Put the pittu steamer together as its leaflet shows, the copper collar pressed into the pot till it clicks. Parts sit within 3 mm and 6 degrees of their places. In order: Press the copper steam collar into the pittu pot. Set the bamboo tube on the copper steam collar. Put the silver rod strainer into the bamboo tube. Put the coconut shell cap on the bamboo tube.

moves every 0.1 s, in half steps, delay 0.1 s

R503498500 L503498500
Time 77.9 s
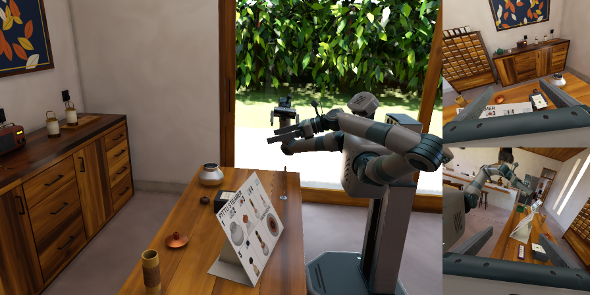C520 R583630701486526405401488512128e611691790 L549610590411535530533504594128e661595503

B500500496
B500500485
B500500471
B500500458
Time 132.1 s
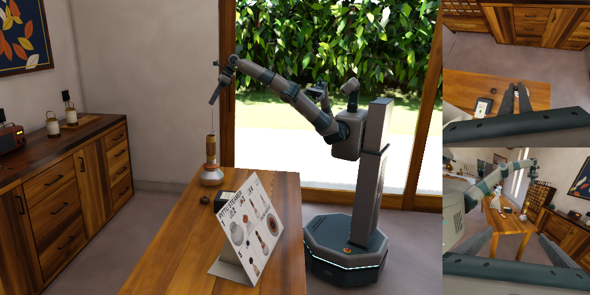C520 R651630869438526426422489561128e721691930 L480602715450587495490500599011e589583705

L496530496
L501538499
L503546500
L503562503
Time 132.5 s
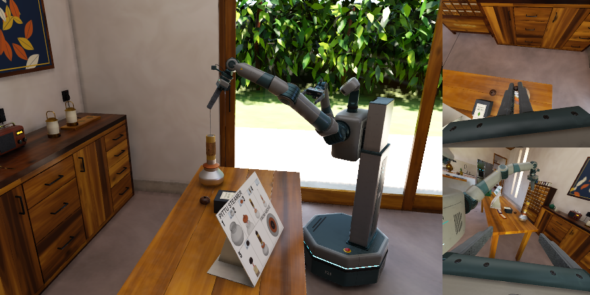C520 R651630868438526426422488561128e721691930 L478608715450586495490500599011e588586702

L503578500
L503588500e505524450
L504594498
L506592500
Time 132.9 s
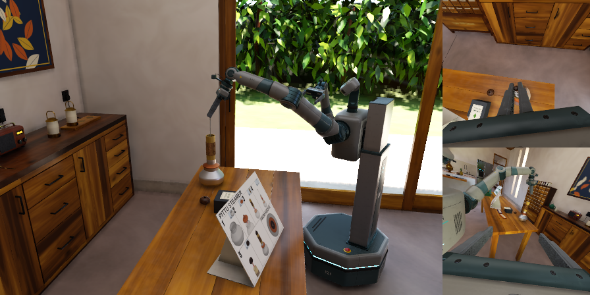C520 R651630868438526426422488561128e721691930 L478622715450586494490500599011e589589694

L504590501
L504578501
L503562500
L504546501
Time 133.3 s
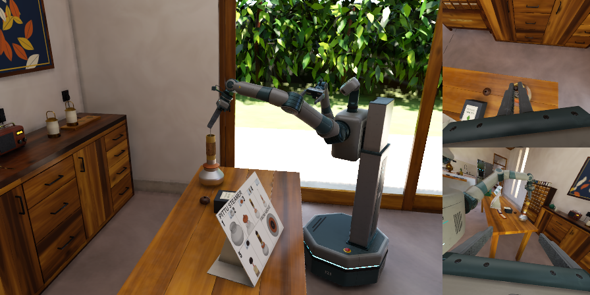C520 R651630868438526426422488561128e721691930 L478637715450586495490500599011e589594686

L506532500
L504518501
hold
hold
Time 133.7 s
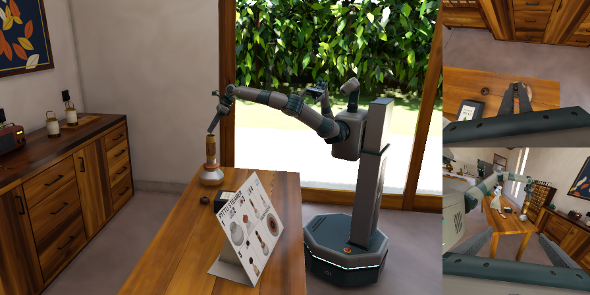C520 R651630868438526426422488561128e721691930 L478642715450586495490500599011e589597683

L503500500500500500540
L503500500501500499540
L503500500501500499540
L503496500500500500540
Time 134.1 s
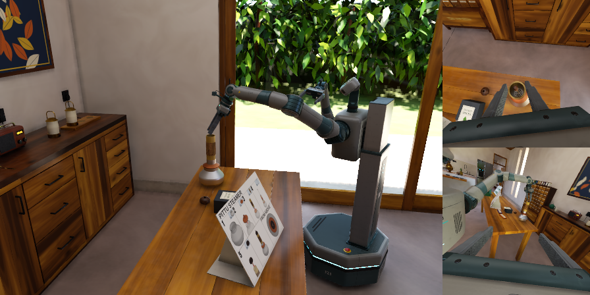C520 R651630868438526426422488561128e721691930 L478643715450586495490500599051e589597683

L503496500500500500540
L503496500500500500512
hold
hold
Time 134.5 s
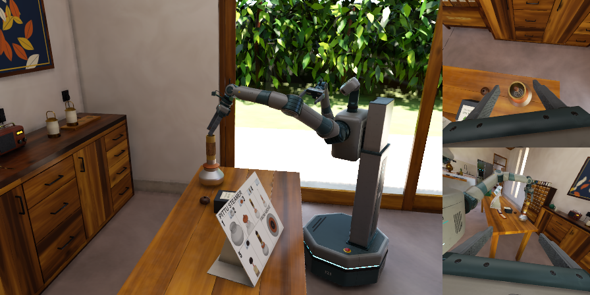C520 R651630868438526426422488561128e721691930 L478643715450587495490500599092e589597683

hold
L503474500
L503450497499498501500
L502424483499496501500
L501414463499494501500
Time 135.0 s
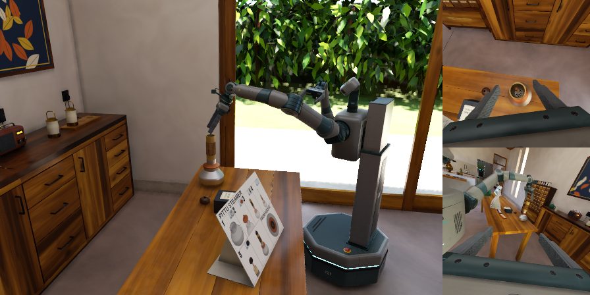C520 R651630868438526426422488561128e721691930 L478638715450586495489500599092e589596685

L497426429500490500500
L491448400500486500500
L488482379500486500500
L487514372499486501500
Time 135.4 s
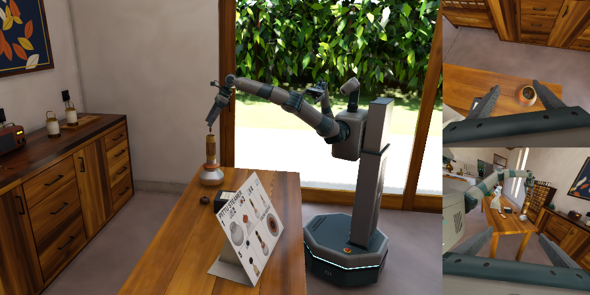C520 R651630869438526426422488561128e721691930 L477627703451587492483500599092e589593687

L490550377499486501500
L490578389499486501500e500546452
L492598401499488501500e502552448
L493610413499490501500e502558448
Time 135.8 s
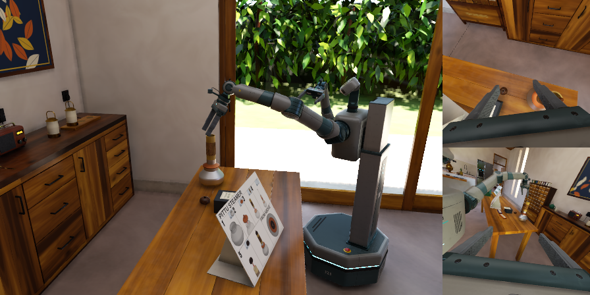C520 R651630868438526426422488561128e721691930 L474636683451586488476500597092e589599681

L495618422499490501500e503564449
L495622431499490501500e499566453
L497624435500490500500e499568459
L497626438500492500500e498568463
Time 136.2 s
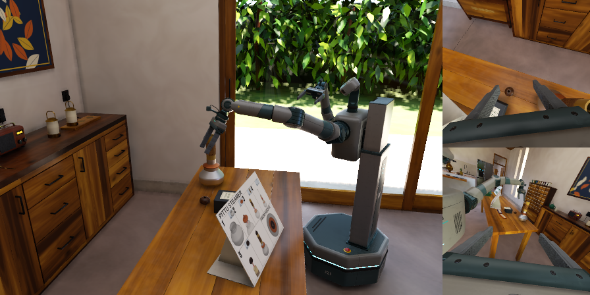C520 R651630868438526426422488561128e721691930 L473656669451586485470500595092e590610672

L497628441500492500500e498570469
L496630445499492501500e497568473
L498632455500492503500e493566478
L498632463500494503500
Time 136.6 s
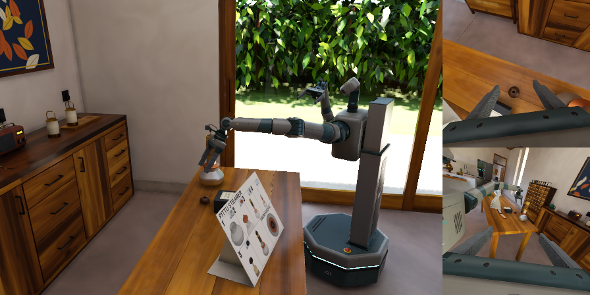C520 R651630868438526426422488561128e721691930 L472679659452586482466500594092e589622665

L502630474500494500500
L502620483500496500500
L504598493500496500500
L506572497
